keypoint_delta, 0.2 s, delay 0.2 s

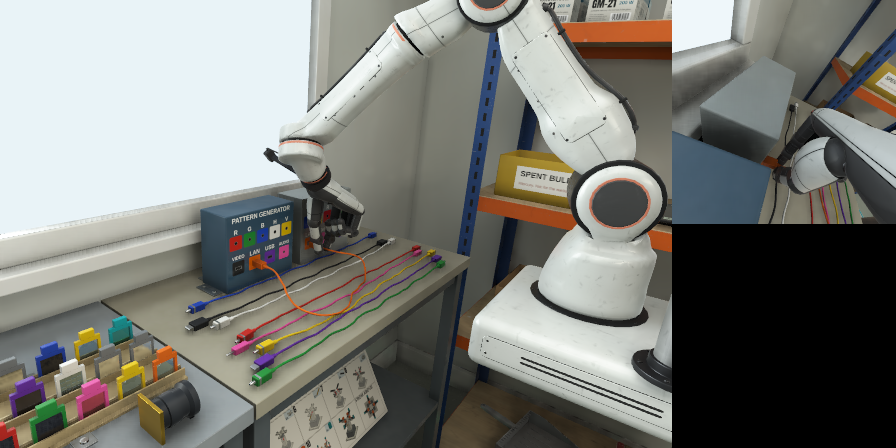R -9 368 1003, -11 99 10, 71 1 70, 0, tips 20 53 177, 23 80 179, 9 62 105, -14 57 94, -31 56 84. Base. Camera 427, 2 30 95, 100 -6 0

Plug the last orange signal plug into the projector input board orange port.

R500500500t504529490i505472489m500500493r500500494l502502494 B500500500
